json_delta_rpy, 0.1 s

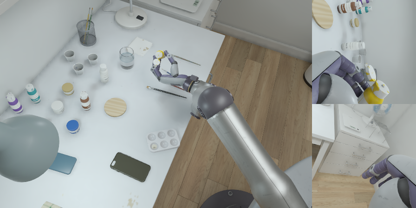R 399 -564 277, 0 0 -100, 100 0 0, 106, tips 16 -12 136, 28 115 137, 5 116 138, -18 116 134. L 744 146 163, 94 -17 30, -30 -82 49, 29, tips 16 -26 137, 24 -71 138, 6 -70 138, -13 -66 133. Camera 145 614 946, 44 -35 -83, -54 -84 7

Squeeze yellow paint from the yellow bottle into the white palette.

{"left": {"position": {"x": -16.9, "y": 11.6, "z": 2.1}, "rotation": {"roll": -4.3, "pitch": -2.4, "yaw": 2.2}, "grip": 0.13}}
